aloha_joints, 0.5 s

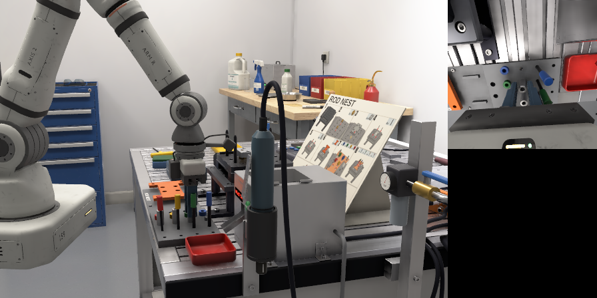R joints 2 19 127 0 34 -22, 461 -15 845, 0 0 -100, 34 -94 0, 21. Torso joints 419. Camera 627 -976 1190, -9 97 -21, 100 9 -1
[0.037, 0.329, 2.224, 0.000, 0.591, -0.381, 0.19, 0.419]

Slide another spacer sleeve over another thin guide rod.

[0.037, 0.330, 2.224, 0.000, 0.590, -0.380, 0.00, 0.419]
